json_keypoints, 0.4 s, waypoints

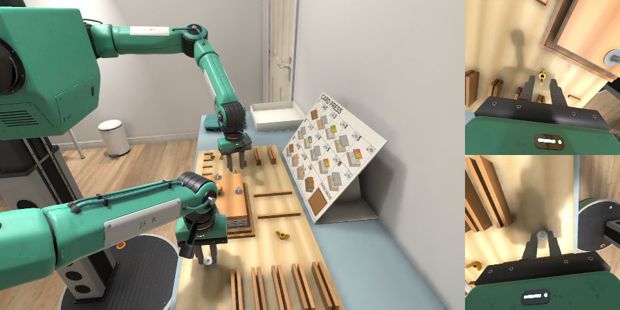R 495 -343 841, 0 0 -100, -100 0 0, 22. L 589 25 858, 0 1 -100, -97 -25 0, 32. Base. Camera 575 -731 1360, 0 86 -51, 100 -5 -7
{"right": {"points": [494.9, -343.0, 960.6, 515.8, -342.8, 840.5, 473.8, -342.9, 840.6]}, "left": {"points": [588.7, 24.1, 978.0, 563.4, 18.4, 858.0, 614.2, 31.5, 858.1]}, "base": [0.0, 0.0, 0.000]}

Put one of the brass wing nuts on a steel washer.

{"right": {"points": [507.5, -292.8, 1035.1, 527.8, -292.8, 915.1, 486.9, -292.8, 915.2]}, "left": {"points": [588.4, 24.5, 978.2, 563.3, 18.8, 858.1, 614.1, 32.0, 858.3]}}
